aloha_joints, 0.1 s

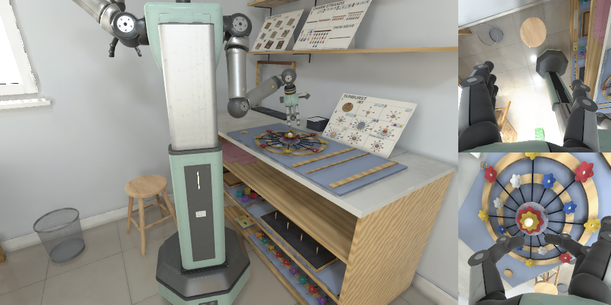R joints -22 -9 63 133 59 -107 85, 89 -551 973, 12 -24 -96, -92 34 -19, 30, tips 0 -25 128, 23 102 130, 0 23 131, -23 102 130. L joints 161 52 -139 121 -83 39 -127, 410 330 1315, 0 0 -100, 0 -100 0, 126, tips 0 76 145, 23 -74 147, 0 -74 147, -23 -74 147. Torso joints 890. Base. Camera -1118 34 1308, 91 -17 -38, -19 -98 -2
[2.809, 0.904, -2.424, 2.108, -1.455, 0.677, -2.213, 1.00, 0.000, 0.076, 0.145, 0.023, -0.074, 0.147, 0.000, -0.074, 0.147, -0.023, -0.074, 0.147, -0.381, -0.157, 1.104, 2.316, 1.035, -1.867, 1.480, 0.24, 0.000, -0.025, 0.128, 0.023, 0.102, 0.130, 0.000, 0.023, 0.131, -0.023, 0.102, 0.130, 0.890, 0.000, 0.000, 0.000]

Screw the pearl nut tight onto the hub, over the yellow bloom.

[2.808, 0.904, -2.424, 2.110, -1.454, 0.676, -2.210, 1.00, 0.000, 0.076, 0.145, 0.023, -0.074, 0.147, 0.000, -0.074, 0.147, -0.023, -0.074, 0.147, -0.354, -0.208, 1.159, 2.364, 1.156, -1.835, 1.301, 0.24, 0.000, -0.024, 0.128, 0.023, 0.102, 0.129, 0.000, 0.023, 0.131, -0.023, 0.102, 0.129, 0.891, 0.000, 0.000, 0.000]
